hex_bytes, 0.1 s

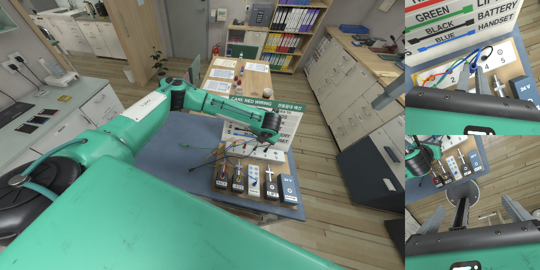R 380 158 173, 0 100 0, 91 0 -41, 110. L 306 556 405, 29 90 33, 74 1 -67, 12. Base. Head 24 52. Camera 745, 0 79 61, 100 0 0

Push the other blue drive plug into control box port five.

8008008008008008000008568EC87882E8CE7A9FFF800800800800800
